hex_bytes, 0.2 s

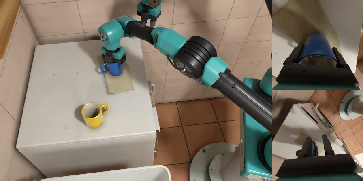R 39 710 904, -1 100 1, 89 1 -46, 31. L -121 842 779, 0 100 -1, 89 -1 -46, 77. Camera 898, -2 80 59, 100 3 0

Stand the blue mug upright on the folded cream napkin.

800801800800800800ACA8057FF83F800800800482
